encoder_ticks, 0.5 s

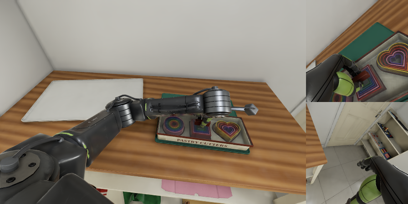R joints 80 104 -48 122 -98 91 -134, 330 -484 270, 1 0 -100, 87 -49 1, 96, tips 15 -12 123, 21 106 124, 4 106 125, -13 107 122, -28 104 102. L joints 61 16 -64 103 28 -110 83, 499 44 66, -3 -3 -100, -93 -35 4, 10, tips 15 -35 124, 23 -60 125, 6 -59 125, -10 -43 56, -22 -42 51. Torso joints 350. Base. Head 30 44. Camera 93 38 523, 62 36 -69, 50 -87 0
2960,3229,1504,3432,931,3080,521,96,15,-12,123,21,106,124,4,106,125,-13,107,122,-28,104,102,2742,2235,1323,3225,2364,793,2994,10,15,-35,124,23,-60,125,6,-59,125,-10,-43,56,-22,-42,51,350,0,0,2048,2388,2548

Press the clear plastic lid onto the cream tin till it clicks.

2960,3229,1504,3433,931,3080,521,96,15,-12,123,21,106,124,4,106,125,-13,107,122,-28,104,102,2733,2238,1300,3247,2325,797,3011,0,16,-46,120,23,-55,124,6,-53,123,-10,-43,56,-21,-41,51,350,0,0,2048,2389,2548
